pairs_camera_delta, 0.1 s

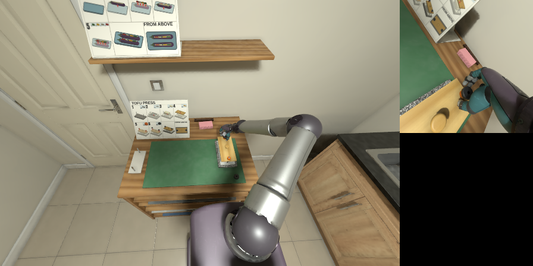R 176 26 1040, 1 65 76, -47 -67 58, 39, tips 15 20 125, 24 74 126, 6 74 126, -10 40 66, -22 39 60. Base. Camera 934, 0 -63 -77

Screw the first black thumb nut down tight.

position x=+4 y=-5 z=-1 rotation rx=+0.9 ry=-3.6 rz=-3.3 grip=-1 thumb thumb_x=+0 thumb_y=+0 thumb_z=+0 index index_x=+0 index_y=+1 index_z=+0 middle middle_x=+0 middle_y=+0 middle_z=+0 ring ring_x=+0 ring_y=+0 ring_z=+0 little little_x=+0 little_y=+0 little_z=+0 | base forward=+0 left=+0 turn_left=+0.0
